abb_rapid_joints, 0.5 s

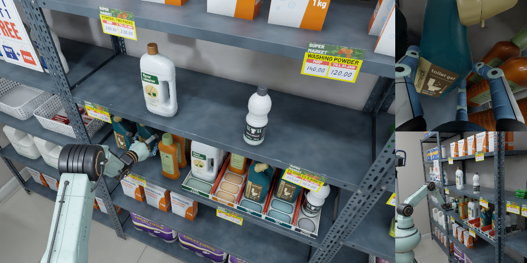R joints -23 50 96 33 -53 71, 723 196 135, 98 -6 -21, -5 -100 2, 73, tips 0 -86 143, 17 15 148, -20 15 147. Torso joints 313. Base. Camera -39 -378 1071, 66 30 -69, 41 -91 0
MoveAbsJ [-23.0,50.1,95.8,33.3,-53.2,71.0], vmax, fine, tool0;
g_MoveTo 72.6;
Set_thumb [0.0,-85.6,143.3];
Set_index [16.9,14.6,147.9];
Set_middle [-20.3,14.8,147.0];
Set_torso [313.2];
Set_base [0.0,0.0,0.0];

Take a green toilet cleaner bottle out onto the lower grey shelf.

MoveAbsJ [-22.7,53.8,92.4,32.5,-53.7,71.8], vmax, fine, tool0;
g_MoveTo 57.6;
Set_thumb [0.0,-54.3,151.2];
Set_index [12.6,-5.8,141.9];
Set_middle [-11.5,-7.3,138.2];
